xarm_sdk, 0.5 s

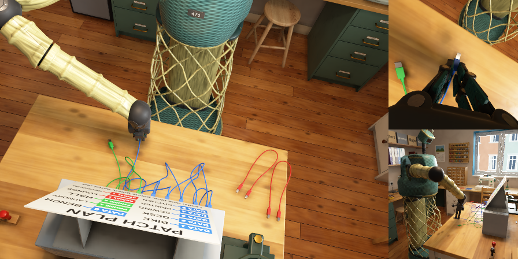R 522 -126 40, -18 -6 -98, -22 97 -1, 11. Base. Camera 1090 76 1146, -50 1 -86, -19 98 12
arm.set_servo_cartesian([522.3, -125.8, 40.2, -179.1, -10.8, -167.2])
arm.set_gripper_position(84)
base.move(0.0, 0.0, 0.0)

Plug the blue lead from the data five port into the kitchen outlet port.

arm.set_servo_cartesian([558.7, -127.7, 85.0, -164.0, -10.4, -142.5])
arm.set_gripper_position(1)
